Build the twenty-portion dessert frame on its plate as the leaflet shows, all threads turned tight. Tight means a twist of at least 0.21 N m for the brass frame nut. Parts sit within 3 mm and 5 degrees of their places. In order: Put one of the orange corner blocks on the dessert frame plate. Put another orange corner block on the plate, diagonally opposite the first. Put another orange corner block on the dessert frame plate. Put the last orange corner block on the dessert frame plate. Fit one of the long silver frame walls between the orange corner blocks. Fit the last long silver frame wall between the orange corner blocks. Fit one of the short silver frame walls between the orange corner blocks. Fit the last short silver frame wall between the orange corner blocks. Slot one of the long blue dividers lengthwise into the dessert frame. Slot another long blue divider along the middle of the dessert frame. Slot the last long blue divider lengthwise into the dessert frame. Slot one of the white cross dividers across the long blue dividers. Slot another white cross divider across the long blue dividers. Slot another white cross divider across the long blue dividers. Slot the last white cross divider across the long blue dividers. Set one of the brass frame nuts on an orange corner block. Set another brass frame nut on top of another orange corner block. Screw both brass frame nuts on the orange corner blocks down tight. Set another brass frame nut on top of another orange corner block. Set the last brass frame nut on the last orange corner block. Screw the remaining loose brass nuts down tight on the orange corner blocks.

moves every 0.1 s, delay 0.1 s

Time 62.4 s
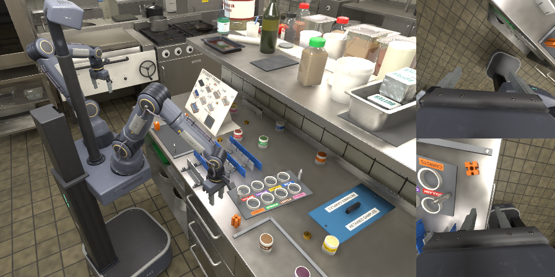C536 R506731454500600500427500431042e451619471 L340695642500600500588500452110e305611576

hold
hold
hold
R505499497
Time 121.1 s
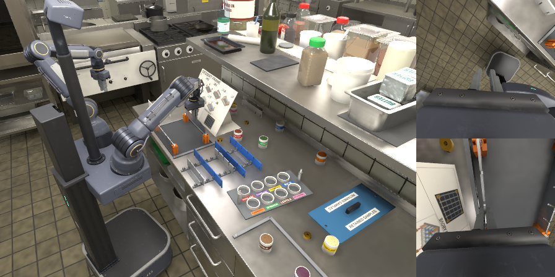C536 R478733617500600500413500450004e468646544 L340696642500600500588500453018e297615580

R500509499
R499511499
R499514499
R500515499
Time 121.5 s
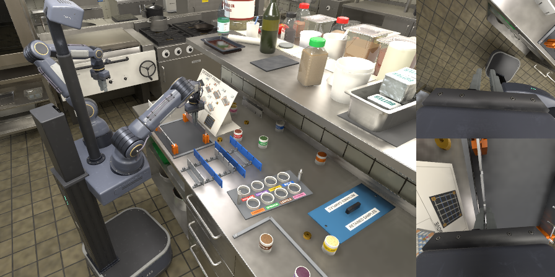C536 R478739617499600500413499450004e469648546 L340696642500600500588500453018e297615580

R501514498
R500511498
R500508499
R500506499
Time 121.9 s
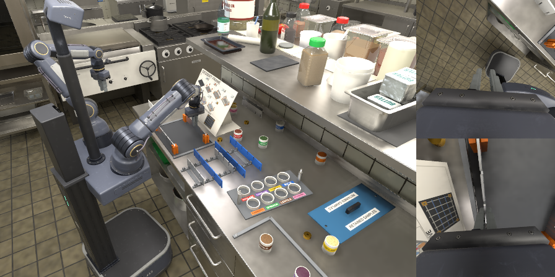C536 R478744617499600500413499450004e470650547 L340696642500600500588500453018e297615580

R500505499
Re503505499
hold
hold
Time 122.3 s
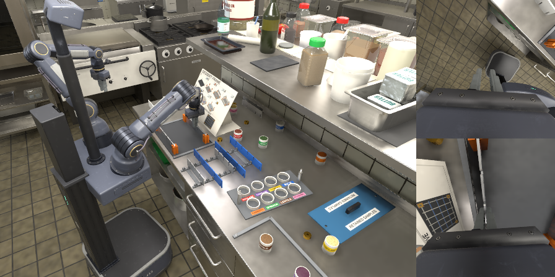C536 R478746617500600500413500450004e470652547 L340696642500600500588500453018e297615580

hold
R499500499500500500515
hold
hold
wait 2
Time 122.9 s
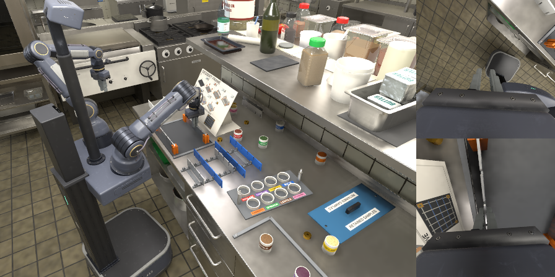C536 R478746617499600500413499450019e470652547 L340696642500600500588500453018e297615580

R500499499
R500497499
R500490499
R500481499
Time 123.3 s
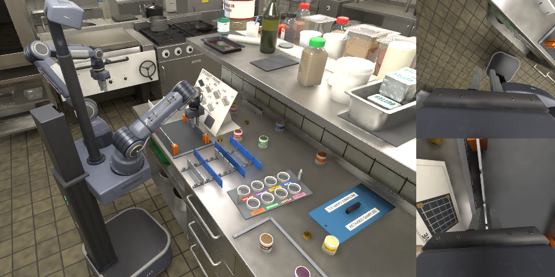C536 R478744617500600500413499450019e470651547 L340696642500600500588500453018e297615580

R502471496
R505467490
R512475476
R518488462
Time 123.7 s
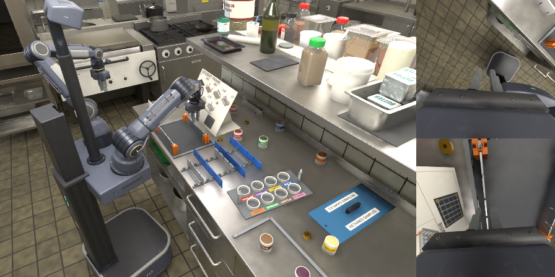C536 R481733612500600500413500450019e470643540 L340696642500600500588500453018e297615580

R523495455e512486463
R523499454e512490463
R523500455
R523500454500500500500
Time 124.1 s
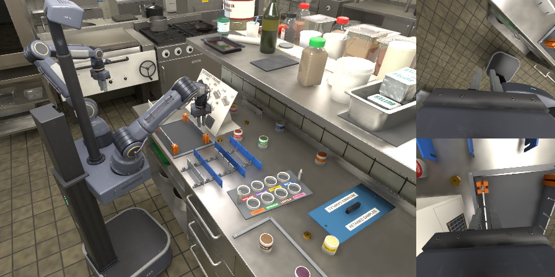C536 R491732592500600500413500450019e474638524 L340696642500600500588500453018e297615580

R523500454
R523500454
R523500455e502495468
R523500455e502496469
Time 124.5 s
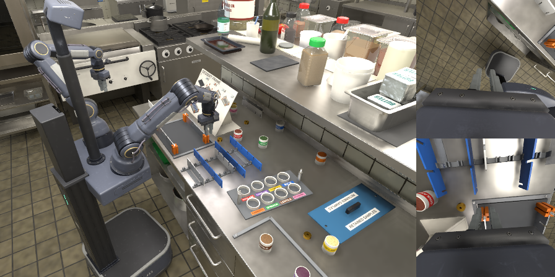C536 R501732573500600500413500450019e475634510 L340696642500600500588500453018e297615580

R524500454e500496470
R523500453e498496472
R522500455e497497475
R521499458e497498478
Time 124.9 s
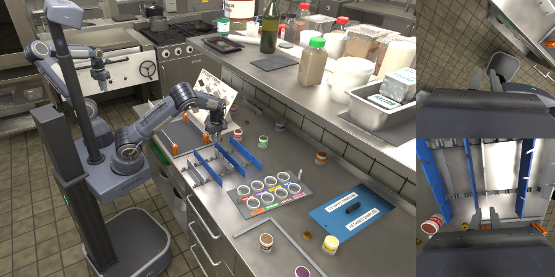C536 R511732553500600500413500450019e474632497 L340696642500600500588500453018e297615580

R518500463e498499481
R514499471e499500486
R511499478
R507500486
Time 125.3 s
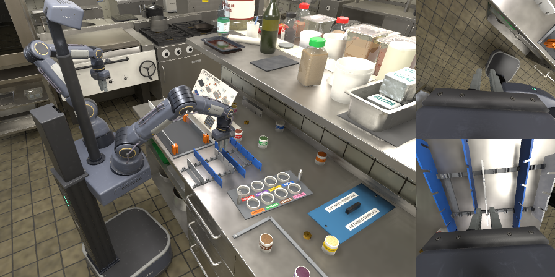C536 R518732540499600500413500450019e473632491 L341696642500600500588500453018e297615580

R503499493
R500499498
R499499499
hold
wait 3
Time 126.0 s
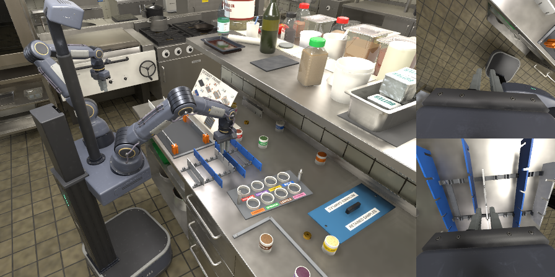C536 R519732538499600500413500450019e473632490 L341696642500600500588500453018e297615580

R498499500
hold
R499499500
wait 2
R499508499
R498518499
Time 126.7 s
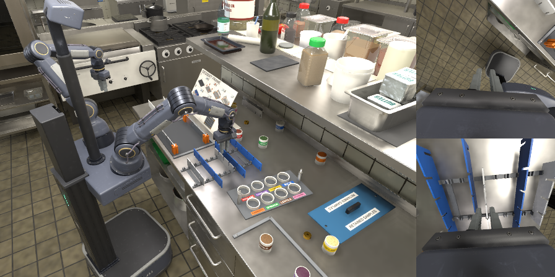C536 R519733538500600500413500450019e474633490 L340696642500600500588500453018e297615580

R498523499
R499524499
R499520499
R499515499
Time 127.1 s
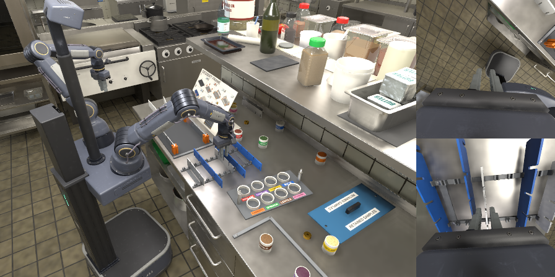C536 R519743538499600500413499450019e477637492 L341696642500600500588500453018e297615580

R499508500
hold
hold
R500499499500500499482
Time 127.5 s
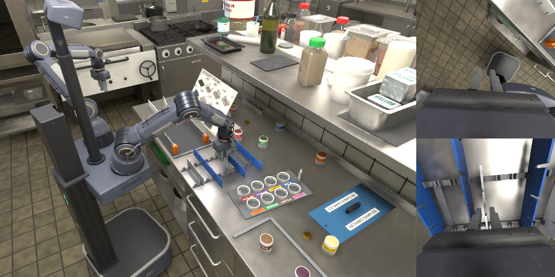C536 R518746538499600500413500450019e478638493 L340696642500600500588500453018e297615580

hold
hold
hold
hold
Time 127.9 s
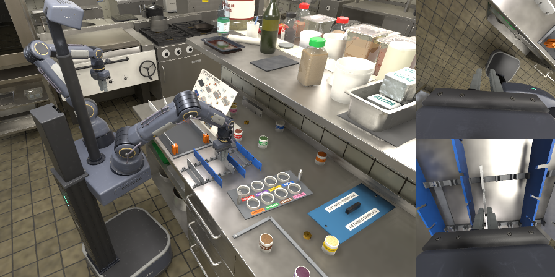C536 R519746538500600500413500450004e478638493 L340696642500600500588500453018e297615580

hold
hold
hold
R499490499
R499480499e493492494
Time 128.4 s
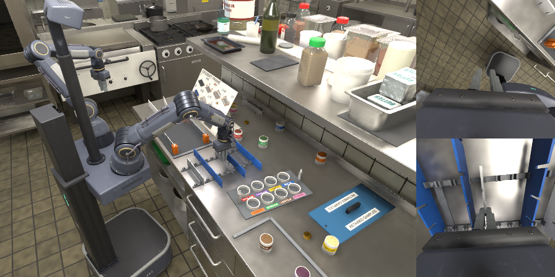C536 R519745538500600500413500450004e477637492 L341696642500600500588500453018e297615580

R499468500e489488492
R498461500500498500500
R492461505500493500500
R484469512500486500500
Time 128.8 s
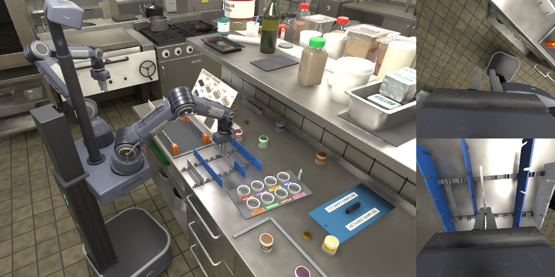C536 R517730539500600500416501446004e471630490 L340696642500600500588500453018e297615580

R477481518500478501500
R472492522500473501500
R470498523500471500500
R469499524500470500500
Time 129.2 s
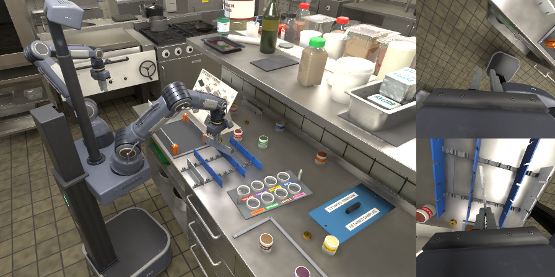C536 R506725548500600500443500418004e469627491 L341696642500600500588500453018e297615580

R470499523500471500500e503501505
R469499523501471500500e504503505
R469499523501471500500
R468499524500470500500
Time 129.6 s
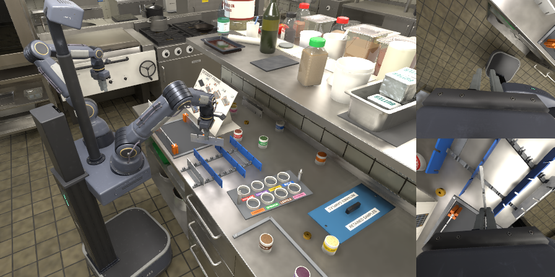C536 R493725559500600500484500401004e470628494 L340696642500600500588500453018e297615580

R470499524500471500500
R470499523500471500500
R472499521500474500500
R475500518500476500500e506507512
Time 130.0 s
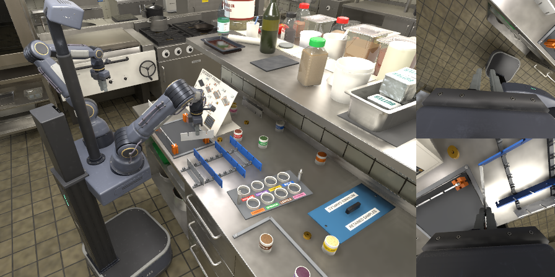C536 R480725569500600500527500404004e471629501 L340696642500600500588500453018e297615580

R480500515501480500500
R484502511501485501500
R489505507500491500500
R495508503500496500500
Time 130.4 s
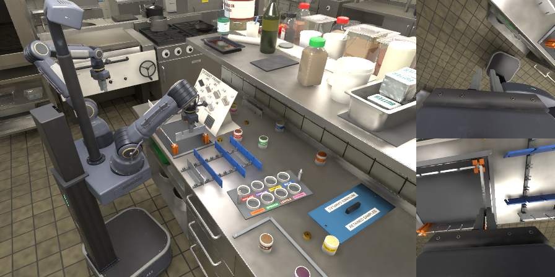C536 R473726575500600500549500413004e473632505 L340696642500600500588500453018e297615580

R498505501500498500500
hold
hold
hold
hold
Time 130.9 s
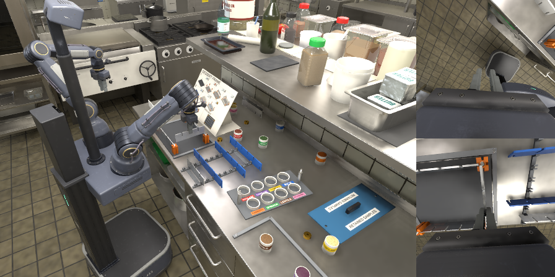C536 R473728575500600500550500414004e474633506 L340696642500600500588500453018e297615580

hold
hold
R500500499
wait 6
R500500499
R499502498
R499505498
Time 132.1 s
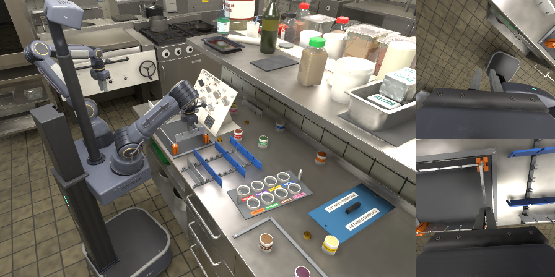C536 R473728575500600500550500413004e474633506 L340696642500600500588500453018e297615580

R499505499
R499505499
R499504499
R499504499
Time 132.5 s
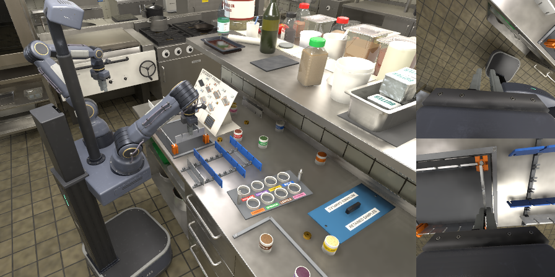C536 R473731575500600500550500413004e475634507 L340696642500600500588500453018e297615580

R500505499
R500505499
R500505499
R499505499
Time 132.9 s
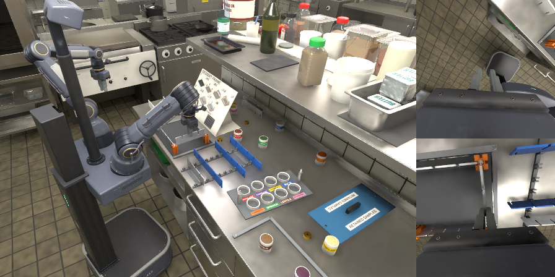C536 R473733575500600500550500414004e476635507 L340696642500600500588500453018e297615580

R499505499
R500504499
R500504500
R500505500
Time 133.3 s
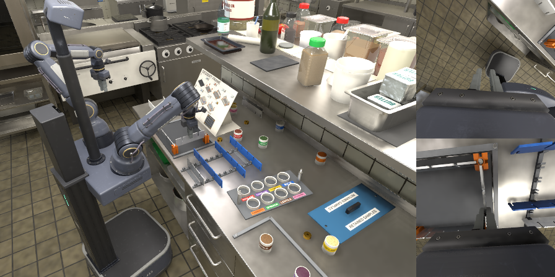C536 R473736575500600500550500413004e476636508 L340696642500600500588500453018e297615580

R499505499
R499505499
R499504499
R500504499
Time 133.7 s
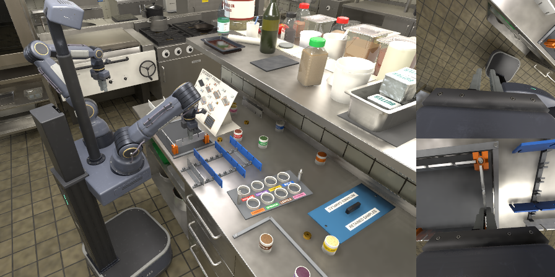C536 R473738575500600500550500413004e477637509 L340696642500600500588500453018e297615580

R500505499
R499505499e504506502
R499505499
R500505499
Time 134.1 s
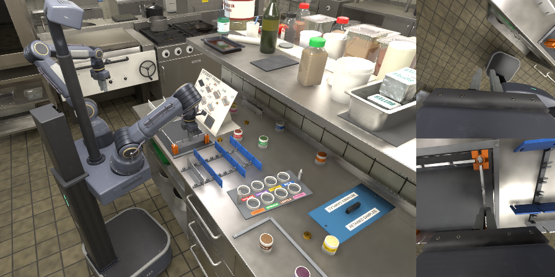C536 R473741575500600500550500414004e478639510 L340696642500600500588500453018e297615580

R500505499
R499504499
R499504499
R500505499
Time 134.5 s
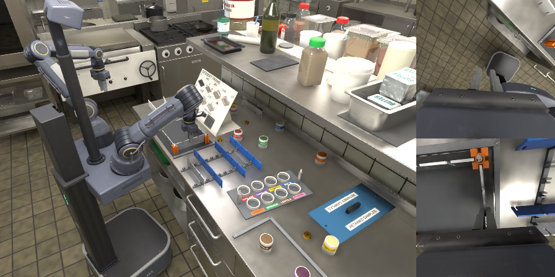C536 R473743575500600500550500413004e479640511 L340696642500600500588500453018e297615580

R500505499
R499504499
R499503499
hold
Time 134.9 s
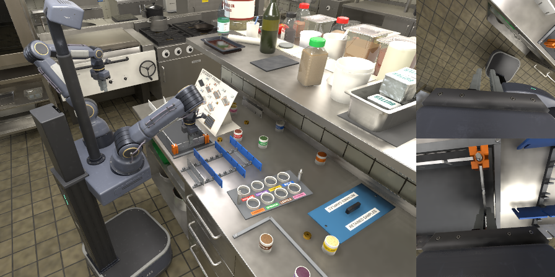C536 R473745575500600500550500414004e479641511 L340696642500600500588500453018e297615580

R500502499
hold
hold
R500499499
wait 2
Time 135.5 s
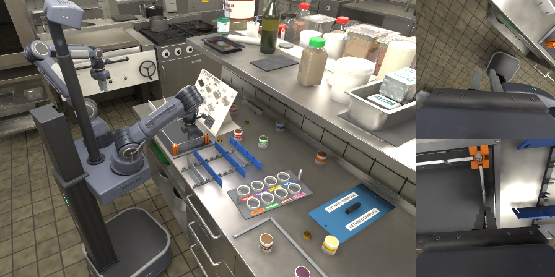C536 R473745575500600500550500414004e479641511 L340696642500600500588500453018e297615580

hold
R499500499500500500515
hold
hold
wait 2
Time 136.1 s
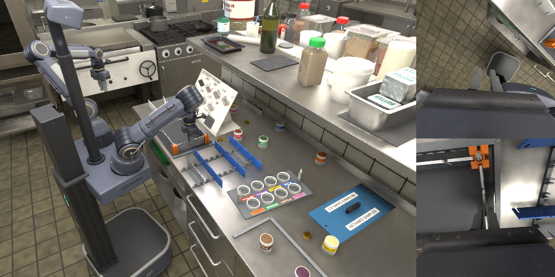C536 R473745575500600500550500414019e479641512 L340696642500600500588500453018e297615580

hold
R500498499
R500492499
R499484499500501500500
R500474496500503500500
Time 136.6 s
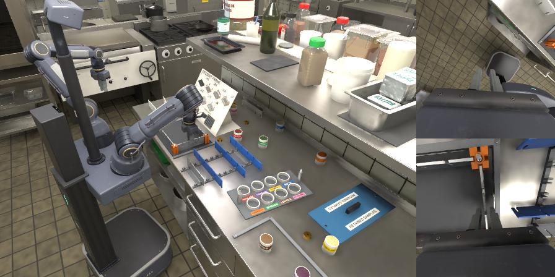C536 R473742575500600500550500413019e478639510 L340696642500600500588500453018e297615580

R501466490500507500500
R503474478500516500500
R505487466500525500500e485482473
R506496461500530500500e485484472
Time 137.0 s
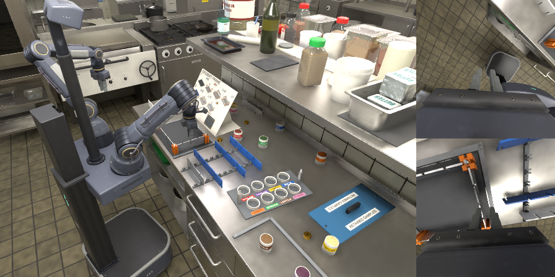C536 R474732566500600500528500404019e472630501 L340696642500600500588500453018e297615580

R506499460500531500500
R506500460500531500500
R505500460500530500500
R505500461500529501500
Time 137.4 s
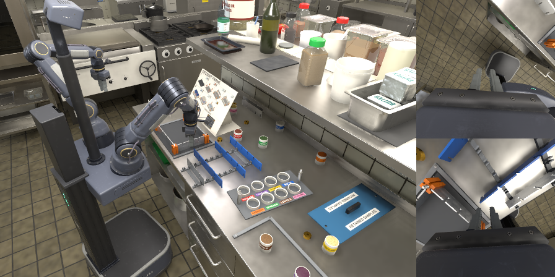C536 R477732549500600500482500402019e463622490 L340696642500600500588500453018e297615580

R506500461500530501500
R506500459500531500500
R505500461500529500500
R505500464499527500500
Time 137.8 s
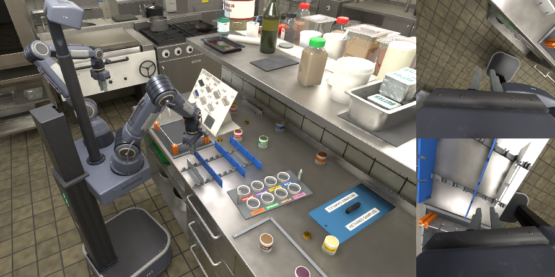C536 R480732532500600501440501420019e453617483 L340696642500600500588500453018e297615580

R505500467499525500500
R504500473500520500500
R503500478500516500500
R502500484500512500500
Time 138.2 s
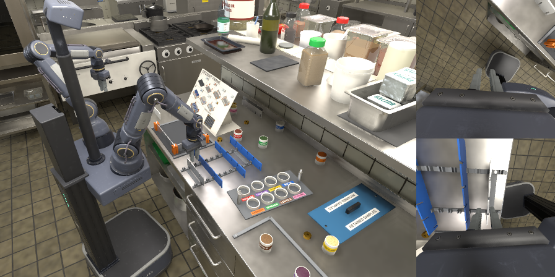C536 R481732519500600500418500443019e448614481 L340696642500600500588500453018e297615580

R501499489500508500500
R500499494500504500500
hold
R500500500
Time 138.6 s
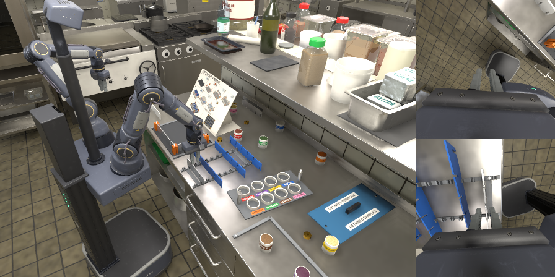C536 R482732517500600501413500450019e446614480 L340696642500600500588500453018e297615580

hold
hold
hold
R499508500
R499518500e518509499
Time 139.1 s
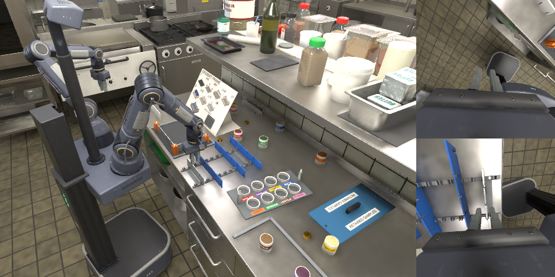C536 R482732517500600501413500450019e448615480 L340696642500600500588500453018e297615580

R500523500
R500524500
R499521500
R499515499
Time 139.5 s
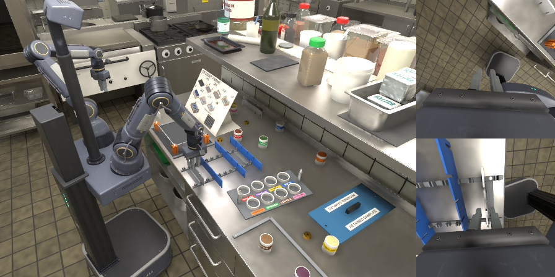C536 R482743517499600501413500450019e457620481 L340696642500600500588500453018e297615580

R499507499
hold
hold
R500499500499500500481
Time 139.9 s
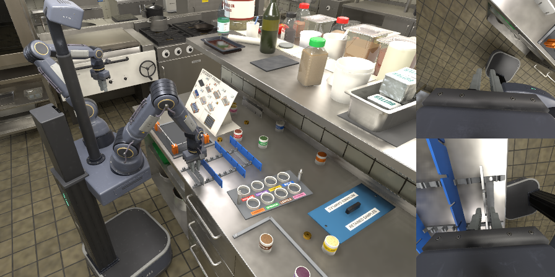C536 R482746517500600501414500450019e459621482 L340696642500600500588500453018e297615580

hold
hold
R499500499
hold
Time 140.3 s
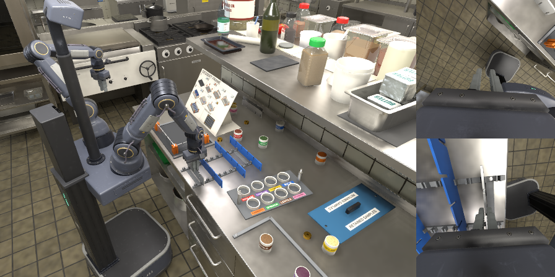C536 R482746517500600500414500450004e459621482 L340696642500600500588500453018e297615580

hold
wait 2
R500491499
R500481499
R499469500
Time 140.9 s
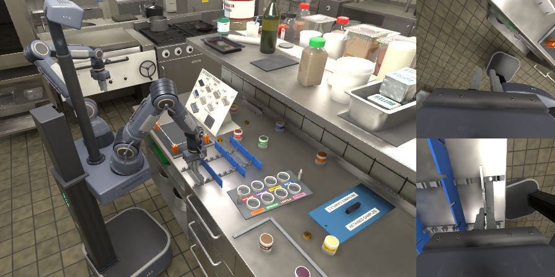C536 R482743517500600500413499450004e455619481 L341696642500600500588500453018e297615580

R498462502501499499500
R496461510501496500500
R492469520500492500500
R488481533500487500500
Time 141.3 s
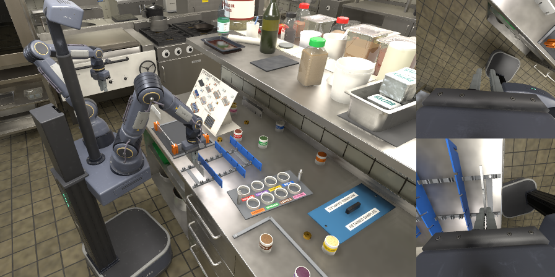C536 R481728520500600500416500446004e443612480 L340696642500600500588500453018e297615580

R484493543500483500500
R482499548500482500500e526510511
R481500549500481500500e529513516
R482500548500481500500
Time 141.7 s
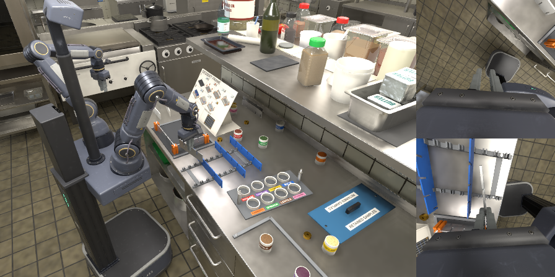C536 R474725539500600500432500427004e452616485 L340696642500600500588500453018e297615580

R481499549501481500500
R481499548501482500500
R481500548500482501500
R482500548500481500500
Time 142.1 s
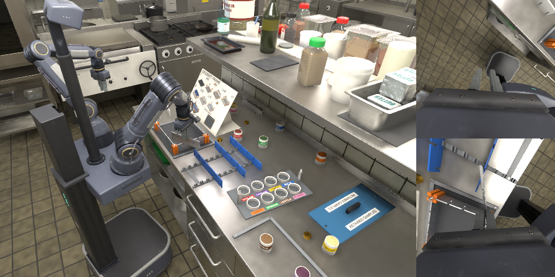C536 R466725560500600500455500411004e463622499 L340696642500600500588500453018e297615580

R482499547501481500500e518518537
R482499546501481500500e515519537
R482499546501482500500e510518540
R481499547500482500500e505518542
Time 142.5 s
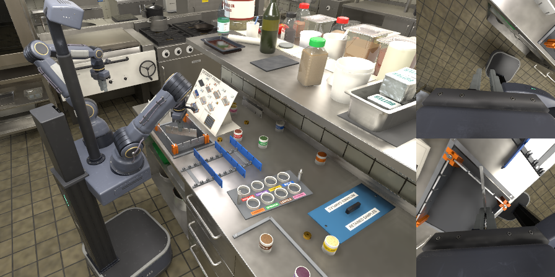C536 R458725582500600500483500401004e469630516 L340696642500600500588500453018e297615580

R481499547500481500500e502519543
R482499548501481500500e499520543
R482499548501481500500e495520543
R482499547501481500500e491521542
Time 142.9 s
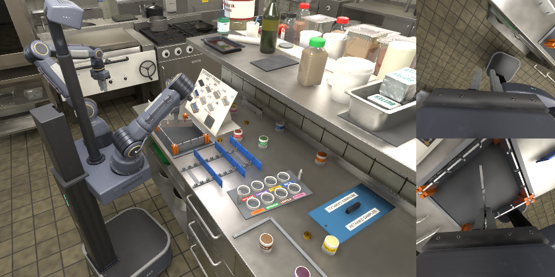C536 R450725603500600500511500401004e469638535 L340696642500600500588500453018e297615580

R482499547501482500500e488522541
R483499544501483500500e486521539
R484499539501484500500e484519535
R487500533501487499500e484517529
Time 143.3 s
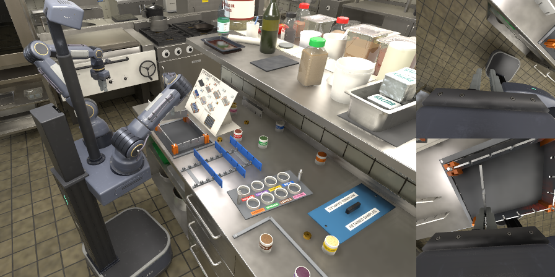C536 R443725623500600500538500407004e463647552 L340696642500600500588500453018e297615580

R491502525501490499500
R495505515501494500500
R498508506500497500500
R499505501
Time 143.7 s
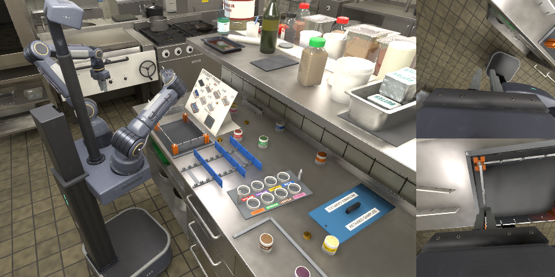C536 R439727633500600500549500413004e459653559 L340696642500600500588500453018e297615580

hold
R500499499501500500500
hold
R500499498
